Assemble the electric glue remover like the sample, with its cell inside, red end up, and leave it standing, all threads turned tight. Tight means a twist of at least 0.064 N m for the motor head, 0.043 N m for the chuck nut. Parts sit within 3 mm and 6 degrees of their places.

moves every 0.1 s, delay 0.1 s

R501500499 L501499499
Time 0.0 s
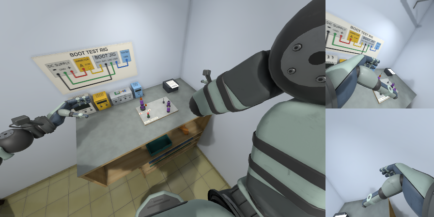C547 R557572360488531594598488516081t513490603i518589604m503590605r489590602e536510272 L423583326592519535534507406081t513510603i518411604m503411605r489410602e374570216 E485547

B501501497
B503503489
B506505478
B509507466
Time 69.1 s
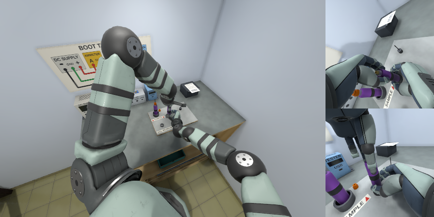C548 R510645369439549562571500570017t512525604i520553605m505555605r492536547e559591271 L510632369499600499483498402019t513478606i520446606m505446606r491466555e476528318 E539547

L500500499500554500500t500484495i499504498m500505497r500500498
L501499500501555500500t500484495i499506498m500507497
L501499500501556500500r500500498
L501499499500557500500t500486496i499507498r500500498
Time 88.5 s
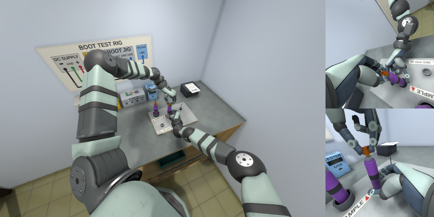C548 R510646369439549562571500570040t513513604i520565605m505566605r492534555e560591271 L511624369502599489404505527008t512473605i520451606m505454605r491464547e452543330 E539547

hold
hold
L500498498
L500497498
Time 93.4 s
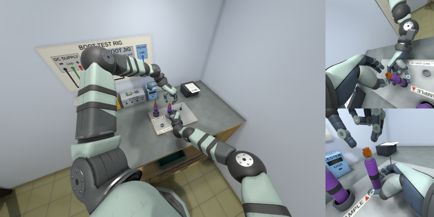C548 R510646369439549562571500570040t513513604i520565605m505566605r492534555e560591271 L510619369500599490404503527027t513481605i519441605m505442605r491466554e452541329 E539547

Li500499501
Lt499507501i499491502m499507495
Lt500517501i497481501m499518481
Lt500525499i495476499m499519469
Lt500524497i497480497m499514467
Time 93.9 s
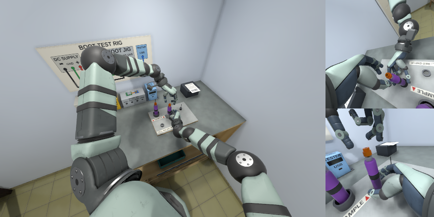C548 R510646369439549562571500570040t513513604i520565605m505566605r492534555e560591271 L510620369500599490404503527036t512490606i518429607m506454594r491466555e452541329 E539547

Lt500516497i498486497m500506476
Li498494498
Li497497499m501500494
hold
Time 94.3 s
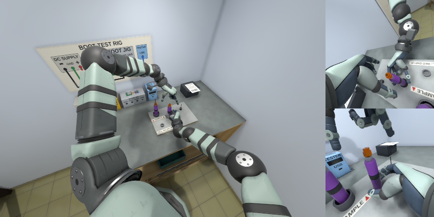C548 R510646369439549562571500570040t513513604i520565605m505566605r492534555e560591271 L510620369500599490404503527060t512510603i515411604m505464564r491466555e452541329 E539547

hold
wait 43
R504496495 L500499498503500500500t500493502i500502501
R508493490e516499496 L501498498505499500500t500490499i500505502
R516489482e529497492 L503498498509497500500t500487494i500508501
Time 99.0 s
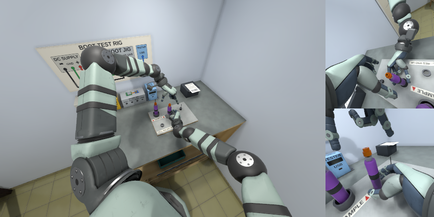C548 R511646368439549562571500570040t513513604i520565605m505566605r492534555e561591271 L510620369500600491404502527060t512510603i513411604m505463562r491466555e452540328 E539547

R524487475 L505498498513496499500t501487489i500510496
R532487468 L505499498516495499500t501489488i500511491
R534489463500500500500 L506499498518495500500t501490492i500510488
R536489461e540476479 L509499499519495500500t500490496i500509490
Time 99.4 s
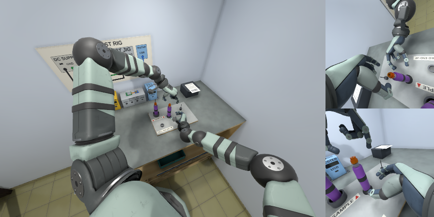C548 R520641359439549562571500570040t513513604i520565605m505566605r492534555e576586266 L512620370501600508402499522037t513493595i513424602m505463562r491466555e453534324 E539547

R536489461 L512500500519494499500t500490498i500509494
R534490465 L515501502519494499500t501490499i501510498
R528492470499500500500 L518501503519495499500t501492500i501510500
R520494479 L522502505519495499500i501505500
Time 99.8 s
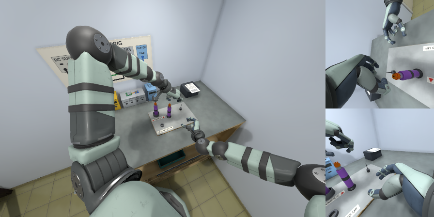C548 R535637344439549562572500570040t513513604i520565605m505566605r492534555e591577257 L517620371500594535401495513019t514482591i513436592m505463562r491466555e457527319 E539547

R512496486 L524504505519494499500i501505500
R505498494 L523508505519494499500t499505500i500502499
R501499497 L521512504519494498500t500503499i501506498m500500498r500499498
L517516503519495499500i500502500m499500500r500499500
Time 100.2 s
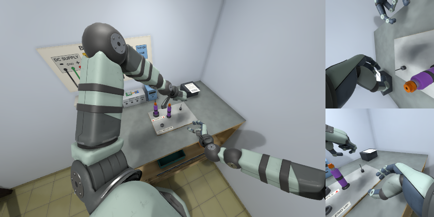C548 R541635338439550562572500570040t513513604i520565605m505566605r492534555e597573252 L526622375497581559400493504011t514477591i514443592m505463562r491466555e468527319 E539547

L513519502519495499500t501497500m500500501r500500501
L511522501519494499500t500499499i500501500m500500501r500500501
L509524501519494499500t500496499i500504499m500500498r500500498e534530510
L506524500517495499500t500498500i500500501m500500501r500501500
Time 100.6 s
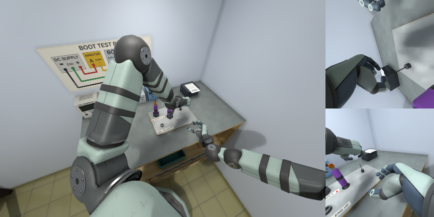C548 R541635337439550562572500570040t513513604i520565605m505566605r492534555e597573252 L532630377492562578400495494011t514478590i515445591m505463562r491466556e482534321 E539547

L504523499515496499500t500499500i500501500m500500501r500501500
L502517499512497499500t500500501i500498501r500500501
L501510499508498499500i500499500
R500499499 L500504499
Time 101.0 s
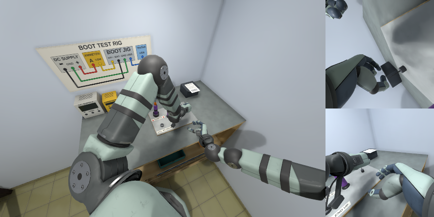C548 R541635337439550562572500570040t513513604i520565605m505566605r492534555e596573251 L534639377488544589401498488009t514476590i515446592m505464562r491467555e492546325 E539547

hold
L500499499
hold
hold
hold
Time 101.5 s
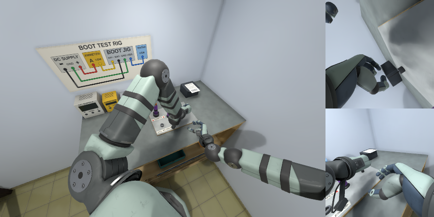C548 R541635337439550562572500570040t513513604i520565605m505566605r492534555e596573251 L534640378487541590401499487009t514476591i515445592m505463563r491466555e493549326 E539547

hold
hold
hold
L499499499
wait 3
L498501504
L497504510
L497506514
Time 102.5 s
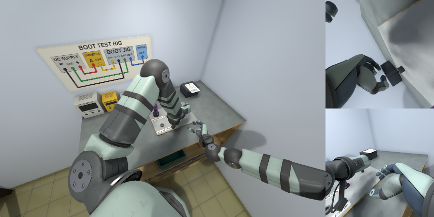C548 R541635338439550562572500570040t513513604i520565605m505566605r492534555e597573252 L533640378487541590401499487009t514476591i515445592m505463563r491466555e493549326 E539547

L497507516t500498500i500502500
L497506514t500495500i500505500
L498504510
Li500505500
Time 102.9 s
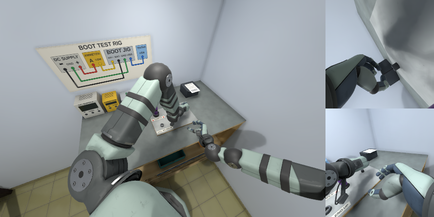C548 R541635337439550562572500570040t513513604i520565605m505566605r492534555e596573251 L532643385487541590401499487007t514475591i515447592m505463563r491466555e495551326 E539547

L499500501i501505500
L499499499t500499500i501505500
Lt500498500i501505500
Lt500497500i500505499
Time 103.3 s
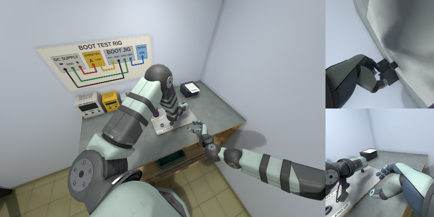C548 R541635337439550562572500570040t513513604i520565605m505566605r492534555e597573251 L532644386487541590401499487000t514471591i516453592m505463563r491466555e496552326 E539547

Lt500496500
Lt500496500
Lt500496500i500501500
L500498499t500499499i500502499
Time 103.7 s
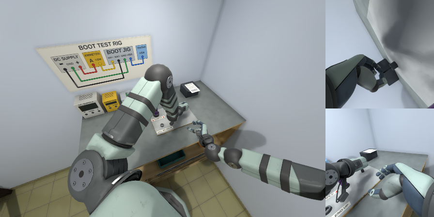C548 R541635337439550562572500570040t513513604i520565605m505566605r492534555e597573251 L532644386487541590401499487000t514468591i516457592m505463563r491466555e496552326 E539547

L500494499t501498497i501504497m500500497r500500498
L500488498i501505497
L500481495500503500500t500496498i501505497r500500497
L500475490501508500500m500500497
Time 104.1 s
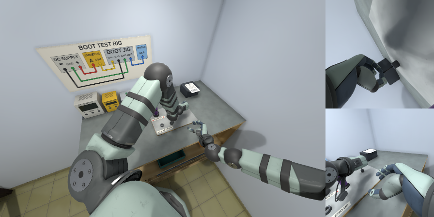C548 R541635337439550562572500570040t513513604i520565605m505566605r492534555e596573251 L532642386487541590401499487000t515468590i516457591m505463560r491466554e495550325 E539547

L501477477501513500500i501504498r500500498e512481481
L502481467502516500500m500500497r500500498e519488479
L499484468502516499500e517498486
L496484474501515499500e506504498
